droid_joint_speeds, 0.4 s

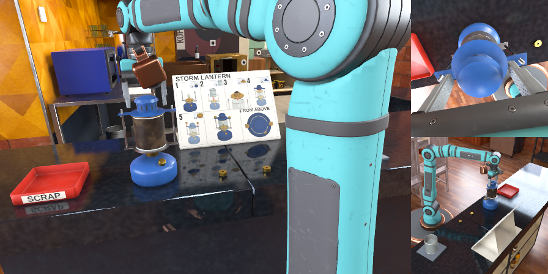R joints -3 0 91 0 89 -156, 654 34 1043, 0 0 -100, -36 -93 0, 91. Camera -83 282 1224, 80 -48 -36, -53 -85 -3

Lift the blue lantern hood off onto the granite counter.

[0.00, 0.00, 0.00, 0.00, 0.00, 0.00, 0.50]
